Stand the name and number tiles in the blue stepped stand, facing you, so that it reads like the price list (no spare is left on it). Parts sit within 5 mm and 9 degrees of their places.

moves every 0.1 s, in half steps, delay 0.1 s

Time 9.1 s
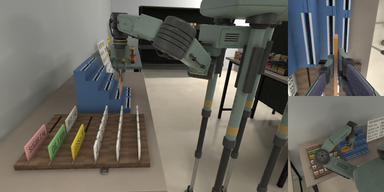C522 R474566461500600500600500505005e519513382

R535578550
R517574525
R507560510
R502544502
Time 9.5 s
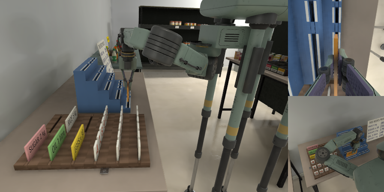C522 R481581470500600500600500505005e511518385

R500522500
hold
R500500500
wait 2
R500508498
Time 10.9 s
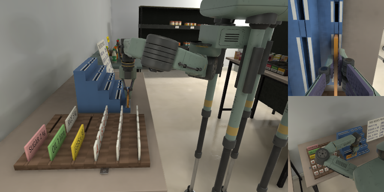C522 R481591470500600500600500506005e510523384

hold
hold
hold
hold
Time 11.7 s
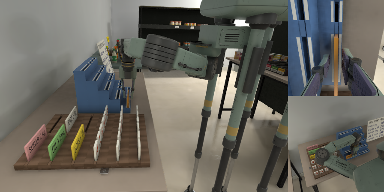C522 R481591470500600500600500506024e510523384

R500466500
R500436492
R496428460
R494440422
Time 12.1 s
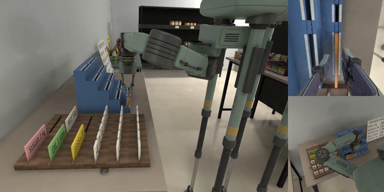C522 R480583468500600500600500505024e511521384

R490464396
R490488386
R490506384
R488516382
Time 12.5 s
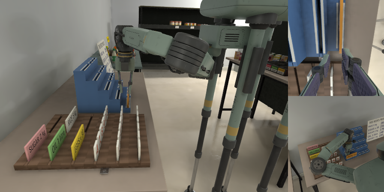C522 R479576447500600501600500505024e527522374

R491538402
R494558422
R496566456
R497558484
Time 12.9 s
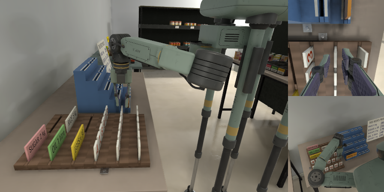C522 R477585428500600501600500506024e541530366

R500536500
hold
hold
hold
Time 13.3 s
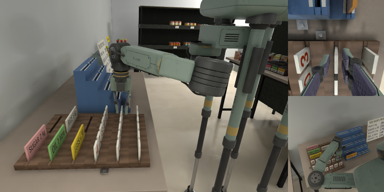C522 R477591428500600500600500505024e542534365

R500500500500500500476
hold
hold
hold
hold
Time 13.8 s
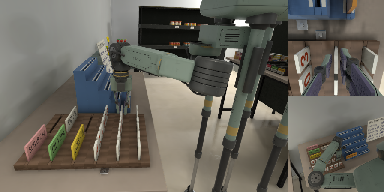C522 R477591428500600500600500505014e542534365

hold
hold
hold
hold
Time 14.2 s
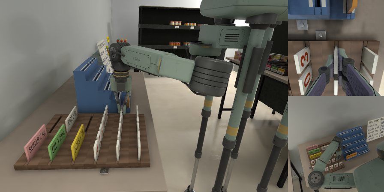C522 R477591428500600500600500505006e542534365

hold
R500472500
R500444502
R501420518
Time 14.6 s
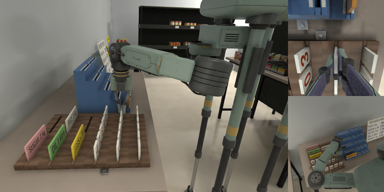C522 R477589428500600500600500505005e542533365

R500416542
R502430574
R503452600
R506470616
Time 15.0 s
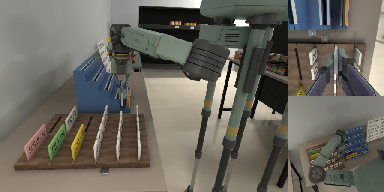C522 R477573435500600500600500506005e537524369

R504476618
R504480616
R504480618e409484567
R506488618e404502573
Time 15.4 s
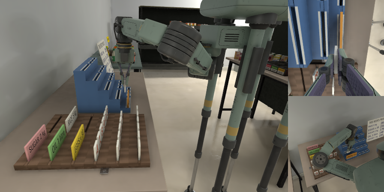C522 R478568459500600499600500505005e520514380

R504496618e412496581
R504520612e422498582
R505542598e424530572
R503568564e440554545
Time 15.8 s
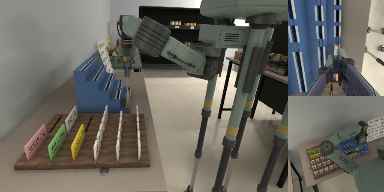C522 R479567484500600499600500506005e502513397

R500582528
R500574506
R500552500
R500528498
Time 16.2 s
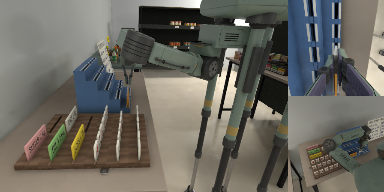C522 R479582492500600500600500506005e493523403

hold
hold
hold
R500508500
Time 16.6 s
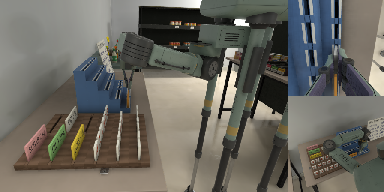C522 R479585492500600500600500505005e493524403

R500516500
R500524502
R500528500
R500520500
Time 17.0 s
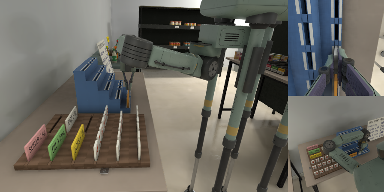C522 R479589492500600500600500506005e492525403

R500508500
hold
hold
R500500500500500500518
hold
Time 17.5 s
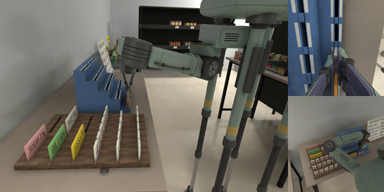C522 R479591492500600500600500506005e492527403

hold
hold
hold
hold
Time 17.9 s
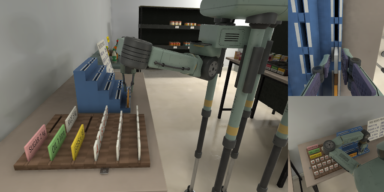C522 R479591492500600500600500506024e492527403

hold
hold
hold
R500466498
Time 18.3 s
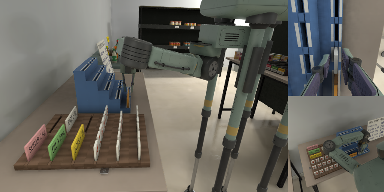C522 R479591492500600500600500506024e492527403

R502434492
R506418466
R512426433
R515448403
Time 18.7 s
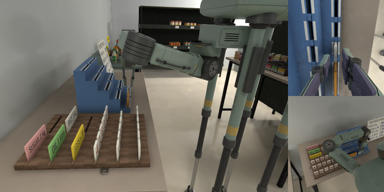C522 R480580490500600500600500505024e495522400

R518474389
R520492383
R520502383
R520508383
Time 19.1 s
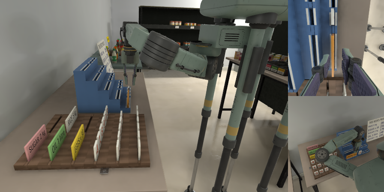C522 R484573468499600501600501505024e512523383

R520510383e613522434
R522510383e623506445
R522508381e628508453
R520508383e625498469
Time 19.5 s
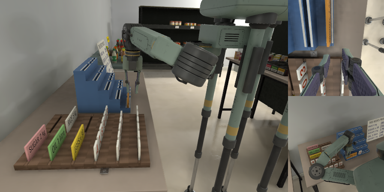C522 R488574444500600501600500506024e536528368

R520510383e621502477
R520514383e611510486
R520520385e608504494
R517538399e586510499
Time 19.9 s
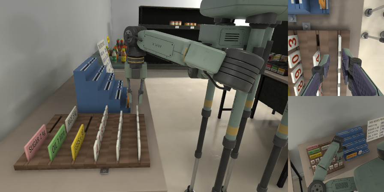C522 R492576420500600501600500505024e561530363

R514556423e562526499
R506564460
R501558486
R500536500
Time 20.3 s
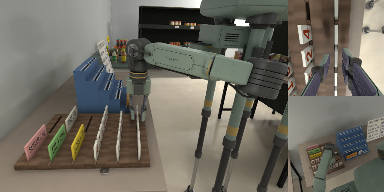C522 R495587403500600501600500505024e575535362

hold
hold
R500500500
R500500500500500500476
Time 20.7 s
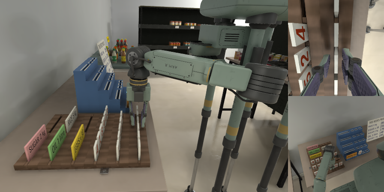C522 R495591403500600500600500506024e575537362

hold
hold
hold
hold
